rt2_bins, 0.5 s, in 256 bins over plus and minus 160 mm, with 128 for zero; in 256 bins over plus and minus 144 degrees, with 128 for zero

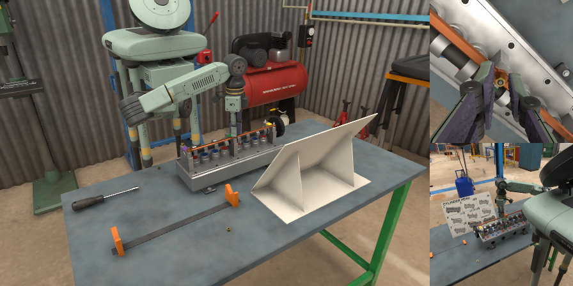R 564 84 184, 0 0 -100, 69 -73 0, 15. Base. Camera 1372 -467 652, -77 44 -47, 51 86 -3

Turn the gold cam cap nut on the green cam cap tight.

0 128 128 128 128 128 128 255 128 128 128
